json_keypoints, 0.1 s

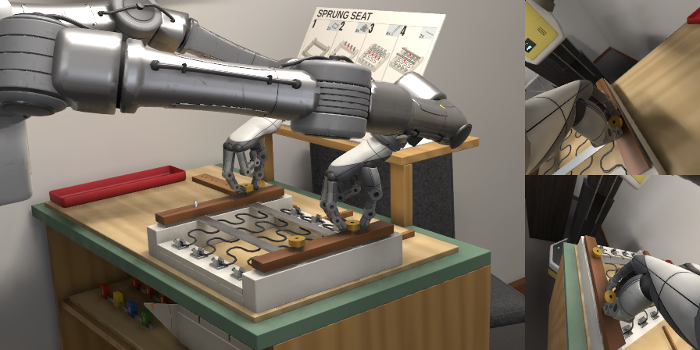R 649 -186 111, 0 -1 -100, -76 65 0, 18, tips 16 32 134, 26 67 135, 6 66 134, -11 46 60. L 650 135 111, -1 -1 -100, 100 -8 0, 18, tips 15 -32 134, 26 -66 135, 6 -66 134, -11 -47 60. Base. Camera -288 -1266 592, 55 79 -26, 81 -58 -5
{"right": {"points": [649.3, -184.7, 230.7, 663.6, -198.3, 110.8, 634.5, -173.2, 110.7], "thumb": [15.5, 31.9, 133.6], "index": [25.8, 67.1, 134.9], "middle": [5.7, 66.1, 134.4], "ring": [-11.1, 46.2, 59.9]}, "left": {"points": [650.6, 136.6, 231.1, 669.0, 133.8, 111.0, 631.0, 136.7, 111.2], "thumb": [15.5, -31.8, 134.0], "index": [26.0, -66.1, 135.3], "middle": [6.0, -66.1, 134.5], "ring": [-10.8, -47.1, 60.1]}, "base": [0.0, 0.0, 0.000]}

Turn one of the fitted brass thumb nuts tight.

{"right": {"points": [647.5, -186.8, 231.1, 651.5, -197.5, 111.1, 643.2, -175.7, 111.1], "thumb": [16.0, 49.3, 128.1], "index": [24.6, 58.5, 132.2], "middle": [6.8, 60.5, 132.4], "ring": [-11.1, 46.1, 60.3]}, "left": {"points": [649.6, 136.3, 231.4, 658.7, 130.0, 111.4, 639.2, 142.6, 111.5], "thumb": [12.5, -49.8, 128.5], "index": [24.1, -56.2, 132.2], "middle": [6.6, -59.5, 132.0]}, "base": [0.1, 0.1, 0.000]}
